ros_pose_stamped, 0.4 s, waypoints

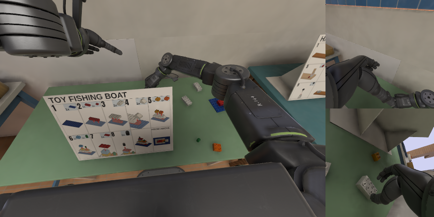R 596 19 46, 30 22 -93, -59 81 0, 40, tips 13 15 104, 20 66 105, 6 67 105, -8 34 55, -18 33 50. L 477 126 363, 53 -51 -67, -69 -73 1, 81, tips 13 10 103, 18 -89 104, 3 -89 105, -11 -90 102, -24 -88 86. Base. Camera 122 -6 535, 56 -5 -83, -10 -100 0
right_pose: {position: {x: 0.5962, y: 0.0188, z: 0.0464}, orientation: {x: -0.306, y: 0.933, z: 0.058, w: 0.182}}
right_gripper: {position: 0.0395}
right_thumb: {thumb_x: 0.0130, thumb_y: 0.0146, thumb_z: 0.1041}
right_index: {index_x: 0.0197, index_y: 0.0663, index_z: 0.1050}
right_middle: {middle_x: 0.0056, middle_y: 0.0671, middle_z: 0.1046}
right_ring: {ring_x: -0.0085, ring_y: 0.0340, ring_z: 0.0550}
right_little: {little_x: -0.0176, little_y: 0.0329, little_z: 0.0495}
left_pose: {position: {x: 0.4771, y: 0.1257, z: 0.3635}, orientation: {x: 0.851, y: -0.335, z: 0.375, w: 0.154}}
left_gripper: {position: 0.0806}
left_thumb: {thumb_x: 0.0126, thumb_y: 0.0103, thumb_z: 0.1033}
left_index: {index_x: 0.0177, index_y: -0.0890, index_z: 0.1043}
left_middle: {middle_x: 0.0033, middle_y: -0.0895, middle_z: 0.1053}
left_ring: {ring_x: -0.0105, ring_y: -0.0901, ring_z: 0.1021}
left_little: {little_x: -0.0237, little_y: -0.0879, little_z: 0.0857}
base: {forward: 0.0000, left: 0.0000, turn_left: 0.000}

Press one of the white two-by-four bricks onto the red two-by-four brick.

right_pose: {position: {x: 0.5957, y: 0.0184, z: 0.0218}, orientation: {x: -0.307, y: 0.933, z: 0.057, w: 0.181}}
right_gripper: {position: 0.0434}
right_thumb: {thumb_x: 0.0121, thumb_y: 0.0112, thumb_z: 0.1050}
right_index: {index_x: 0.0196, index_y: 0.0674, index_z: 0.1055}
right_middle: {middle_x: 0.0056, middle_y: 0.0669, middle_z: 0.1055}
right_ring: {ring_x: -0.0082, ring_y: 0.0340, ring_z: 0.0559}
right_little: {little_x: -0.0178, little_y: 0.0330, little_z: 0.0503}
left_pose: {position: {x: 0.4772, y: 0.1255, z: 0.3635}, orientation: {x: 0.851, y: -0.335, z: 0.375, w: 0.153}}
base: {forward: 0.0000, left: -0.0001, turn_left: 0.000}
